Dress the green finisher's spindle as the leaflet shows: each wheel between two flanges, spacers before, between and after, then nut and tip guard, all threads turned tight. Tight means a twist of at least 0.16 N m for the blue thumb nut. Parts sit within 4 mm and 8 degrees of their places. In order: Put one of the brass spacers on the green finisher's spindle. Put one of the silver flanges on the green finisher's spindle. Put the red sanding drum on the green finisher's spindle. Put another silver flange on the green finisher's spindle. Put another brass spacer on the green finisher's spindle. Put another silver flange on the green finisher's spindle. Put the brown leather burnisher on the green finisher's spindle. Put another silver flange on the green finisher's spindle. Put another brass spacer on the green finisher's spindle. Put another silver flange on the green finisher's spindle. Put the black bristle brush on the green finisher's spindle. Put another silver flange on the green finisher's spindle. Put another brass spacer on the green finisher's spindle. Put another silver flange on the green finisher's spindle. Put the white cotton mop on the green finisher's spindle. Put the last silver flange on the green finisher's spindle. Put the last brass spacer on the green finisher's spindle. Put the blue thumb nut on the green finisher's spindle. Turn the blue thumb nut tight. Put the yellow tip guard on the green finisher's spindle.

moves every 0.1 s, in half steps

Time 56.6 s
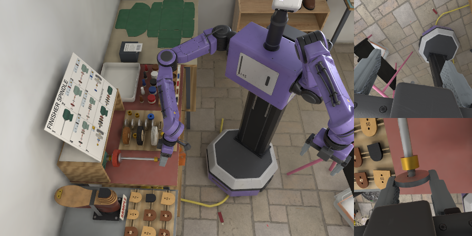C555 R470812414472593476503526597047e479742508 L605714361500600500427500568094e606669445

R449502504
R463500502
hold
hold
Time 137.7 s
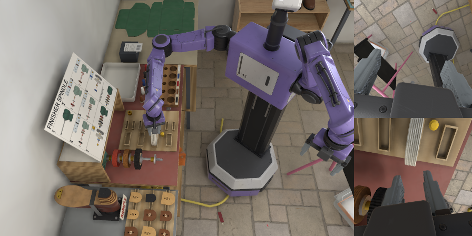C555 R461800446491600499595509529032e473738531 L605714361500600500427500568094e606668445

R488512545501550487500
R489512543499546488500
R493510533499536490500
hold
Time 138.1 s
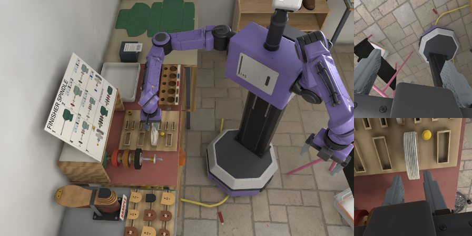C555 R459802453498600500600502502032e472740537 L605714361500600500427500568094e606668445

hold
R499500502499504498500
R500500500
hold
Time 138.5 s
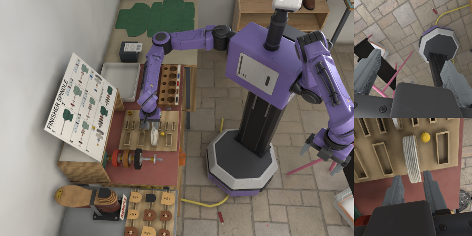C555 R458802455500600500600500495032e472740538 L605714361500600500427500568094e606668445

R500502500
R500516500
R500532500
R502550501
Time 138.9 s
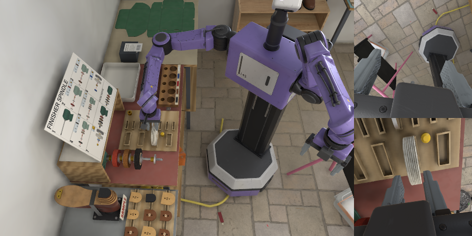C555 R458804455500600500600500495032e472741538 L605714362500600500427500568094e606668445

R501560502
R501562502
R498556501
R500538500
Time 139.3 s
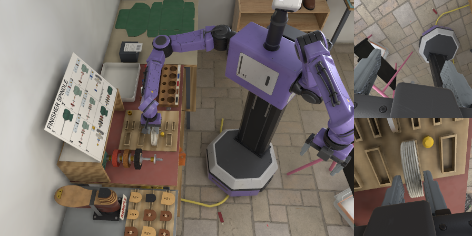C555 R458813455500600500600500495032e473744537 L605714362500600500427500568094e606668445

hold
hold
R500502500500500500477
hold
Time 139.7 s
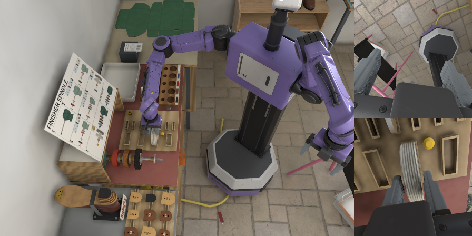C555 R458816455500600500600500495032e473745537 L605714361500600500427500568094e606668445

hold
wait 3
R500476500
R504452499
R514422484492500500500
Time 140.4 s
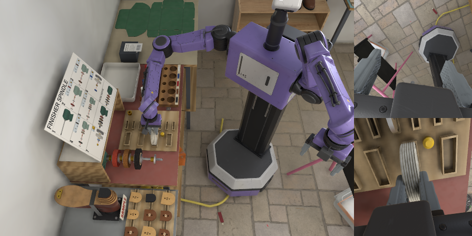C555 R458815455500600500600500495021e473744537 L605714361501600500427500568094e606668445

R532408466482500501500
R557410443473500501500e499492504
R579424420469500502500e501502487
R593448401468500503500
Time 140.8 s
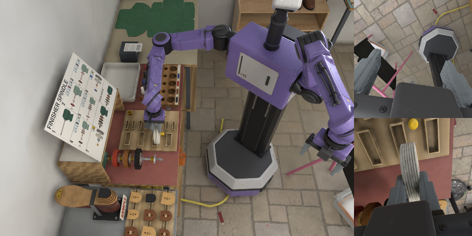C555 R465800448499599488600500495021e472742538 L605714362500600500427500568094e606668445

R594470389465500501500
R578498378463500502500
R558522374463500500500
R532542385465500501500
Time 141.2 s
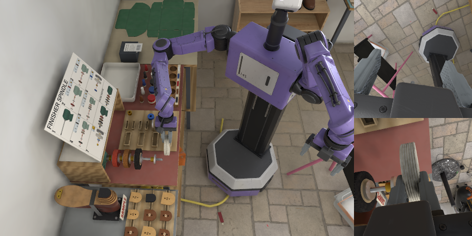C555 R478798430498595470600501495021e473745530 L605714361500600500427500568094e606668445

R510550404471500500500
R499540438480500502500
hold
hold
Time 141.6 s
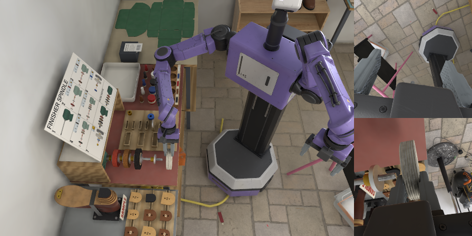C555 R479804418498591459600500495021e476751524 L605714361501600500427500568094e606668445

R499502498
hold
hold
hold
R484500500501500502500
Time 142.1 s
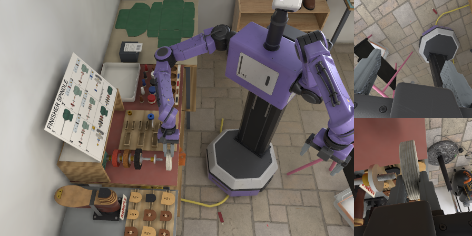C555 R479804417497591458600500495021e476751524 L605714361500600500427500568094e606668445

R469500502500500506500
R461500503
R459500503
R457500502
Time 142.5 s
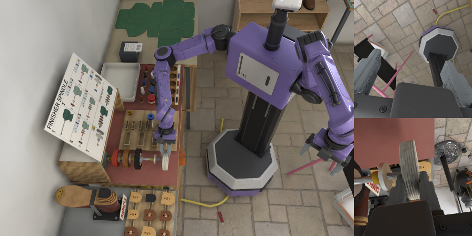C555 R474805417495591458600503495021e475751524 L605714362500600500427500568094e606668445

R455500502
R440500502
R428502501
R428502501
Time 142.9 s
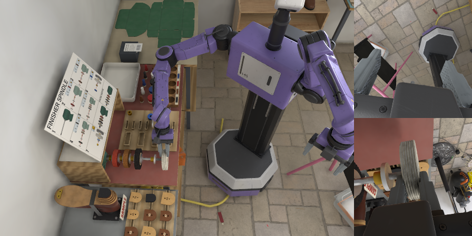C555 R474804417502591459600497499022e476751524 L608714362500600500427500568094e606668445

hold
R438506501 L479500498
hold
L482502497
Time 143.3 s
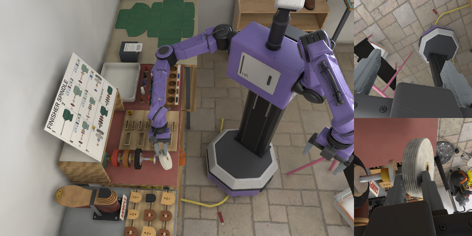C555 R471803418503591458600497499027e475751524 L607714362500600500427500568094e606668445

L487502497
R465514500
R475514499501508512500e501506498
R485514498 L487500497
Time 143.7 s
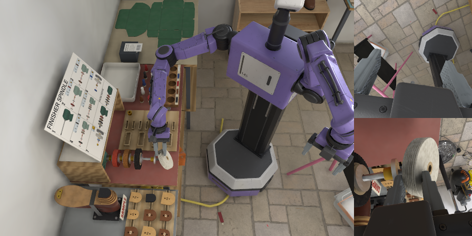C555 R470803418501590457600498498028e475751524 L607714362500600500427500568094e606668445

R498514499
R510514497500506506500
R522514496501504504500 L493500498
R532512495502502499500
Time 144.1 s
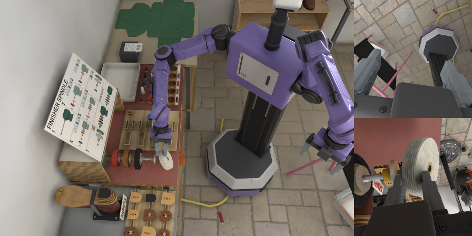C555 R471804418497590457600501495028e476751525 L605714362500600500427500568094e606668445

R538504496 L501500498
R541500497499500498500
R541498499499500498500
R531498500
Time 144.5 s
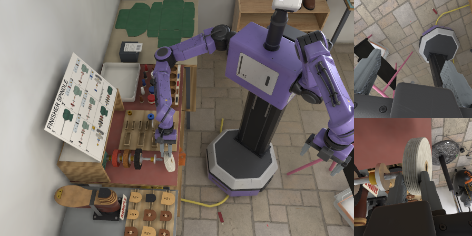C555 R476805417497591458600501495025e476752524 L605714361501600500427500568094e606668445

hold
hold
hold
R501500502 L498500501
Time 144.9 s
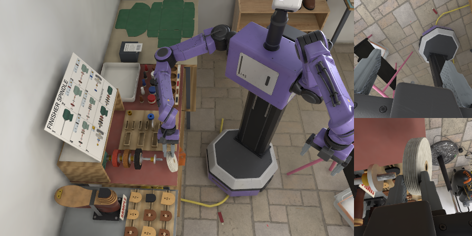C555 R479804417498591458600500495025e476752524 L606714361500600500427500568094e606668445

hold
hold
R496496501499504511500
R494492502500510523500
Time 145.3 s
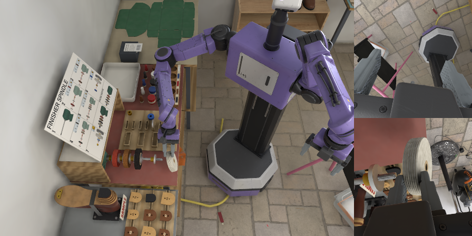C555 R479804417495591458600503494025e476752524 L605714362501600500427500568094e606668445

R491488505502516537500
R491486505502518543500
R491484505502518545500
R491486505501516541500
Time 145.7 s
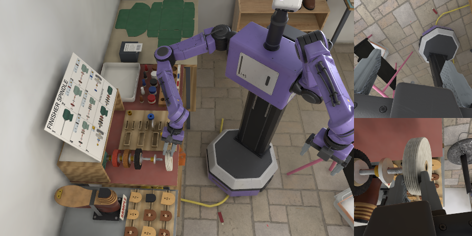C555 R478803418474588460597522486025e475748522 L605714362500600500427500568094e606668445

R493490504500512529500
R496494501
hold
hold
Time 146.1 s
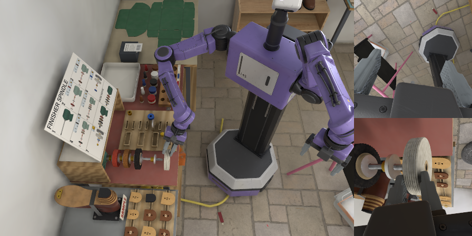C555 R477801418461584462592534481025e476746519 L605714362501600500427500568094e606668445

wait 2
R494500502
R490500501
R486500502
R484500500501500502500
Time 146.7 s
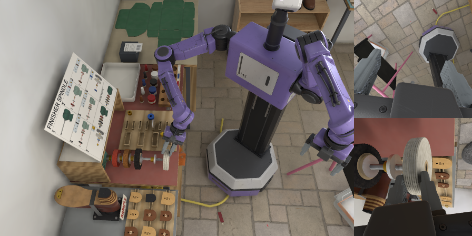C555 R476802418461584462592534481025e476746520 L605714361500600500427500568094e606668445

R484500500
R484500500
R485500500
R484500500
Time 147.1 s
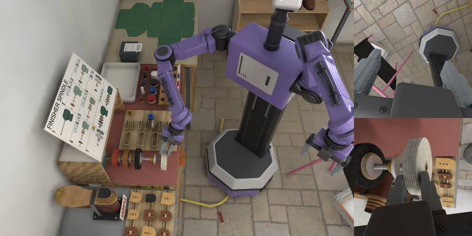C555 R473802418461584462592535481025e475746520 L605714361500600500427500568094e606668445

R486500502
R484500502
R486500502
R484500502
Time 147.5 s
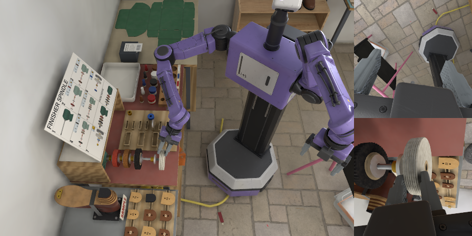C555 R471802418461584462592535481025e475746521 L605714361500600500427500568094e606668445

R484502502
R484502500
R482502501502500499500e501508502
R482502501
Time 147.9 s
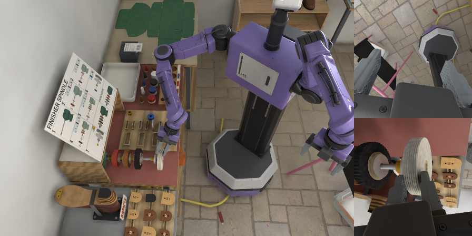C555 R468801418461584462592534482025e475746521 L605714362500600500427500568094e606668445

R482502501
R484502502
R484502502
R484502502
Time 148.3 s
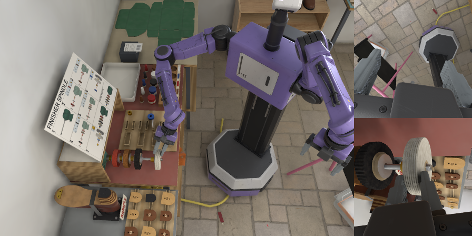C555 R466801418461584462592534482025e475747522 L605714361500600500427500568094e606669445

hold
hold
R496502501
hold
hold
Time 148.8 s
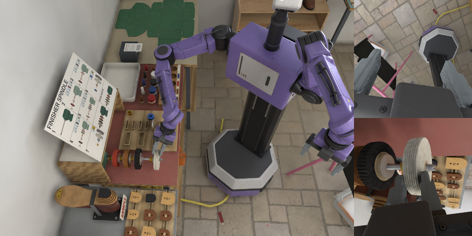C555 R465801418461584462592534482025e475747522 L605714361500600500427500568094e606669445

R500500500500500500500
hold
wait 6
R500500500500500500513
hold
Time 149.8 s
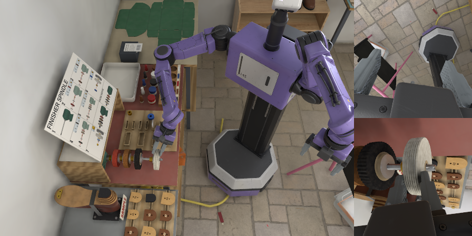C555 R465801418461584462592534481036e475747522 L605714362500600500427500568094e606669445

hold
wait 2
R507486509
R515466517502498501500
R517462531507488502500
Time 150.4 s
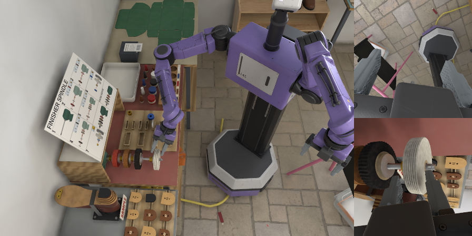C555 R465800419461584462592534482038e475746523 L605714361500600500427500568094e606669445

R513470540513474503500
R505492548517462501500
R500504552521456500500
R495516555521454500500
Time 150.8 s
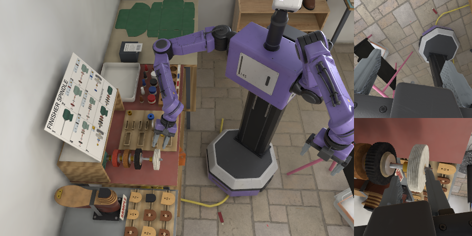C555 R467797426467586463593536500038e473743529 L605714362500600500427500568094e606669445

R493518556521452502517
R489522559521452502500
R490522561523452502500
R488524561523454502500
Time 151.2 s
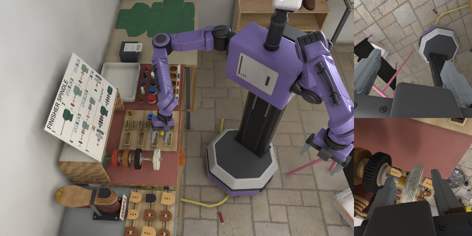C555 R466799434474590465590536525055e472741537 L605714361500600500427500568094e606669445

R488524561523452502500
R488526561521452502500
R488524561521452502500e502500537
R489524563521454502500 L500500500
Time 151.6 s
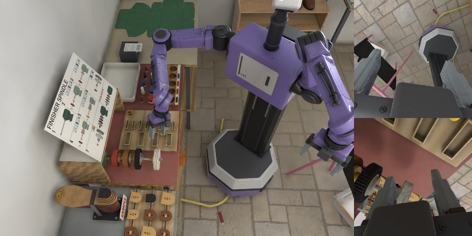C555 R464804445482594471578532554055e472740544 L605714361500600500427500568094e606669445

R489524563523454502500
R489526563523452502500
R487524564523452502500
R487524564523452502500
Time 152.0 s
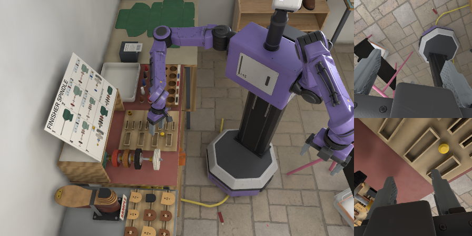C555 R462808455487597479560524576055e473739549 L605714362500600500427500568094e606669445

R487524564523452502500
R487524564521452502500
R484524563521452502500
R487524564521454502500
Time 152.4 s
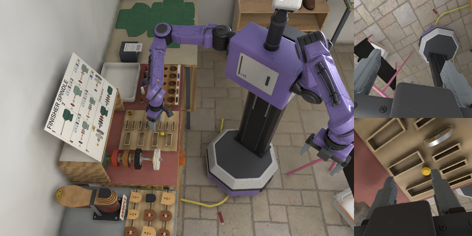C555 R460812465491599488538515591055e474738553 L605714361500600500427500568094e606669445

R485524564523454502500
R486522562521454502500
R487522558521456502500
R490516544515468502500
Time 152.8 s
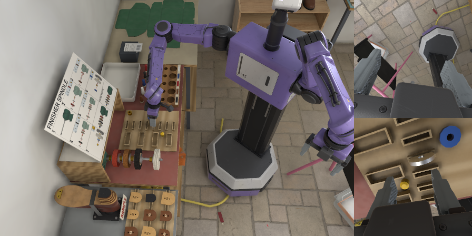C555 R458815474491600496516506598055e474737556 L605714361500600500427500568094e606669445

R495510526511480501500
hold
hold
R500500500500500500500
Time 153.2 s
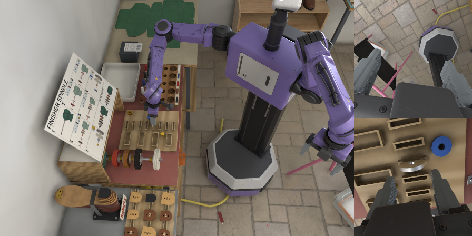C555 R457817478491600501505500600055e474737557 L605714362500600500427500568094e606669445

hold
hold
R500514500
R500532500
R500550500
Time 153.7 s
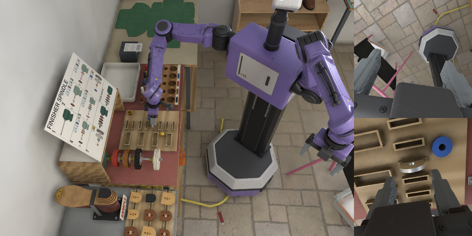C555 R457817478491600500505500600055e474737557 L605714362500600500427500568094e606669445

R500560500
R500562500e499524488
R500556500e499524490
R500538500
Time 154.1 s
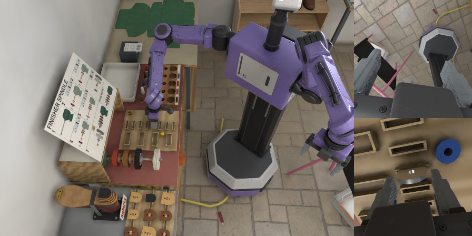C555 R457826478491600501505500600055e474741554 L605714361501600500427500568094e606669445

hold
hold
R500502500500500500481
hold
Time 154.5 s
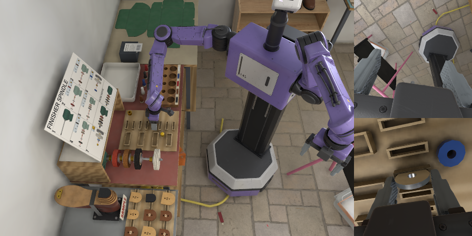C555 R457830478491600500505500600054e474742554 L605714361500600500427500568094e606669445

hold
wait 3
R500478500
R503454497498500501500
R511426478494500500500
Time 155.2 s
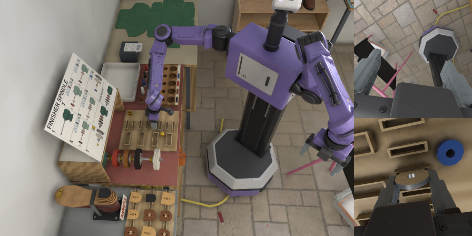C555 R457829478491600501505500600047e474741554 L605714361500600500427500568094e606669445

R523414454490500501500
R539424423487500499500
R553444398485500500500
R560468381485500500500e490502426
